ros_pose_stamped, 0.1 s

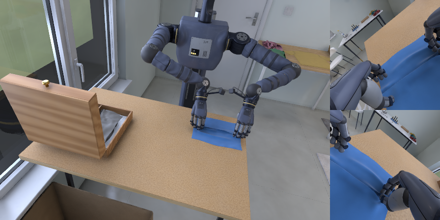R 512 67 835, 3 7 -100, 100 -1 3, 2, tips 16 42 122, 20 57 125, 4 62 124, -12 56 121, -28 58 109. L 525 246 852, 1 -7 -100, -99 16 -2, 50, tips 15 -14 124, 21 -79 125, 4 -80 126, -12 -80 121, -28 -82 109. Base. Camera 1451 -41 1569, -81 -8 -58, -16 98 9
right_pose: {position: {x: 0.5116, y: 0.0671, z: 0.8352}, orientation: {x: -0.711, y: -0.702, z: -0.035, w: 0.016}}
right_gripper: {position: 0.0018}
right_thumb: {thumb_x: 0.0163, thumb_y: 0.0423, thumb_z: 0.1223}
right_index: {index_x: 0.0204, index_y: 0.0567, index_z: 0.1247}
right_middle: {middle_x: 0.0045, middle_y: 0.0616, middle_z: 0.1242}
right_ring: {ring_x: -0.0123, ring_y: 0.0564, ring_z: 0.1215}
right_little: {little_x: -0.0276, little_y: 0.0583, little_z: 0.1092}
left_pose: {position: {x: 0.5252, y: 0.2463, z: 0.8521}, orientation: {x: 0.647, y: -0.762, z: 0.029, w: 0.019}}
left_gripper: {position: 0.0500}
left_thumb: {thumb_x: 0.0147, thumb_y: -0.0143, thumb_z: 0.1243}
left_index: {index_x: 0.0210, index_y: -0.0789, index_z: 0.1254}
left_middle: {middle_x: 0.0044, middle_y: -0.0796, middle_z: 0.1256}
left_ring: {ring_x: -0.0124, ring_y: -0.0802, ring_z: 0.1213}
left_little: {little_x: -0.0277, little_y: -0.0817, little_z: 0.1093}
base: {forward: 0.0000, left: 0.0000, turn_left: 0.000}

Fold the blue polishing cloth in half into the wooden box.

right_pose: {position: {x: 0.5115, y: 0.0672, z: 0.8346}, orientation: {x: -0.711, y: -0.702, z: -0.035, w: 0.016}}
right_gripper: {position: 0.0000}
right_thumb: {thumb_x: 0.0169, thumb_y: 0.0497, thumb_z: 0.1194}
right_index: {index_x: 0.0202, index_y: 0.0513, index_z: 0.1228}
right_middle: {middle_x: 0.0045, middle_y: 0.0593, middle_z: 0.1237}
right_ring: {ring_x: -0.0123, ring_y: 0.0564, ring_z: 0.1214}
right_little: {little_x: -0.0276, little_y: 0.0581, little_z: 0.1092}
left_pose: {position: {x: 0.5252, y: 0.2463, z: 0.8517}, orientation: {x: 0.647, y: -0.762, z: 0.029, w: 0.019}}
left_gripper: {position: 0.0499}
left_thumb: {thumb_x: 0.0148, thumb_y: -0.0146, thumb_z: 0.1249}
left_middle: {middle_x: 0.0044, middle_y: -0.0797, middle_z: 0.1255}
left_ring: {ring_x: -0.0124, ring_y: -0.0803, ring_z: 0.1213}
left_little: {little_x: -0.0279, little_y: -0.0809, little_z: 0.1090}
